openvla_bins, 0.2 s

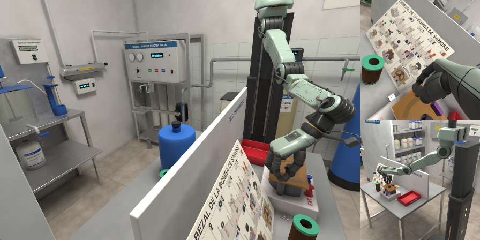R 355 190 613, 4 92 38, -100 1 8, 0, tips 35 56 142, 30 67 148, 2 65 147, -13 52 68. Base. Camera 576, -5 -92 -38

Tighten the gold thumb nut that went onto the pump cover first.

128 129 128 127 128 128 0 130 112 137 130 137 132 128 141 135 128 128 128 128 128 128
